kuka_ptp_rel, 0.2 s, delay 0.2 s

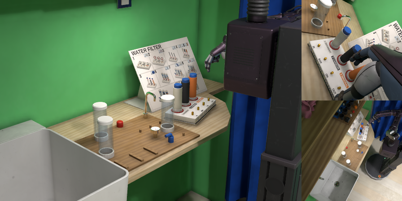R joints 70 101 -81 121 100 -47 -22, 351 -350 210, -6 -4 -100, 80 59 -7, 71, tips 13 -2 105, 20 81 106, 6 81 105, -8 34 56, -18 33 50. Torso joints 720. Base. Camera -451 1211 733, 56 -75 -36, -80 -60 0

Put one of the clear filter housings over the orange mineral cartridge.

PTP_REL {A1 0.07, A2 -8.02, A3 1.42, A4 2.35, A5 -8.14, A6 -4.14, A7 12.32}
